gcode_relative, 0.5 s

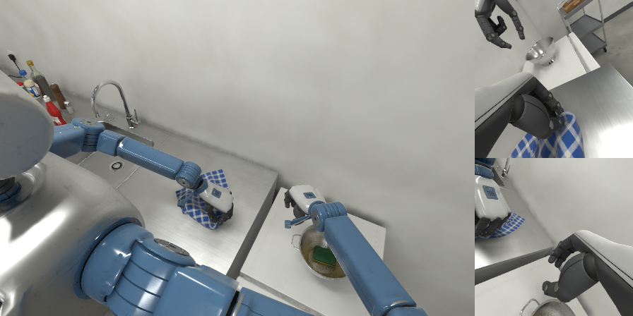R 604 -405 266, 13 7 -99, 82 55 15, 48, tips 21 32 177, 34 101 178, 9 101 178, -14 57 94, -30 55 85. L 525 -121 109, -1 -2 -100, -24 97 -1, 1, tips 25 -45 177, 35 -69 178, 11 -66 176, -15 -61 80, -31 -60 72. Camera -10 -437 1149, 63 29 -72, 45 -89 3

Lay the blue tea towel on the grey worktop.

T1 G91 G1 X-0.2 Y6.1 Z1.0 A0.4 B0.0 C0.7 S47.7
T2 G91 G1 X-6.7 Y-6.6 Z-9.6 A0.5 B-0.1 C0.0 S0.0
